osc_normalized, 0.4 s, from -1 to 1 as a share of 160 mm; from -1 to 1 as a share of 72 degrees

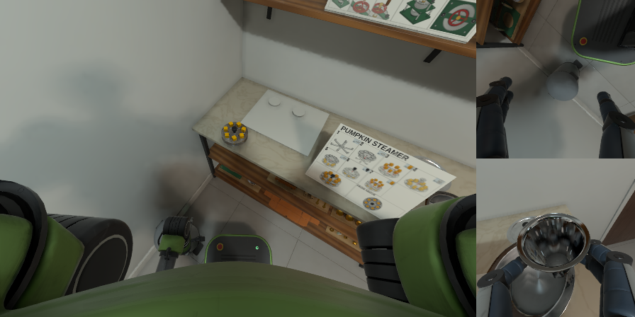R 214 -938 996, 65 -57 -50, -66 -75 0, 56, tips 0 -38 145, 12 36 147, -12 35 146. L 172 230 777, 28 9 -96, -96 -6 -28, 126, tips 0 75 145, 12 -74 147, -12 -74 147. Base. Camera 96 -1 1645, 50 1 -87, 3 -100 0

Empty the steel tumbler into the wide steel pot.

[0.005, -0.002, -0.002, 0.000, 0.000, 0.000, 0.34, 0.000, 0.000, 0.000, 0.000, 0.000, 0.000, 0.000, 0.000, 0.000, 0.000, 0.000, 0.000, 0.000, 0.000, 0.000, -1.00, 0.000, 0.000, 0.000, 0.000, 0.000, 0.000, 0.000, 0.000, 0.000, 0.000, 0.000, 0.000]
